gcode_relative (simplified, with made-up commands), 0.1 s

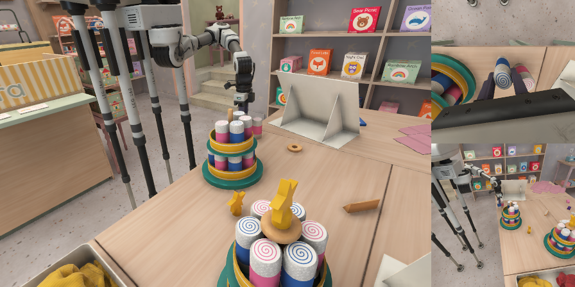R 507 147 877, 0 0 -100, -23 97 0, 33. Base. Camera 1026 -643 1274, -58 66 -49, 77 63 -6

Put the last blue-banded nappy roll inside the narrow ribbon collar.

G91 G1 X2.3 Y-10.0 Z18.8 A0.0 B0.0 C-0.5 S29.4
